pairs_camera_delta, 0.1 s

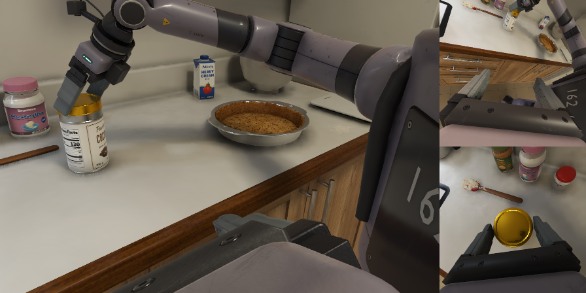R -261 -90 631, -59 64 49, 27 -41 87, 84. L -38 65 136, -18 12 98, 89 -40 22, 94. Camera 1261, 4 -90 -44

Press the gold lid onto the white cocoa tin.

R: position x=-4 y=+5 z=+3 rotation rx=-2.3 ry=+3.6 rz=-7.5 grip=-13 | L: position x=+0 y=+0 z=+0
